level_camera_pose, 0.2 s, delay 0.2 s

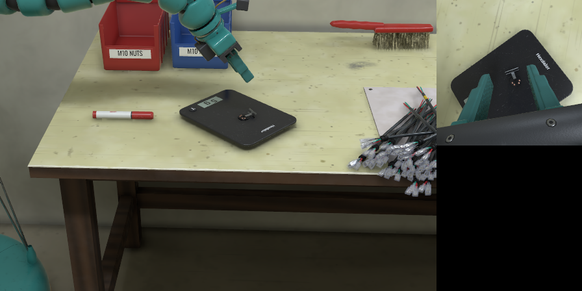R 51 599 1321, 54 82 20, 36 -1 -93, 45. Camera 731, 0 51 86, 100 0 0
R513650580554582520536499407045

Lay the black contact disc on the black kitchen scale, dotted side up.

R513649580553582520536500407045
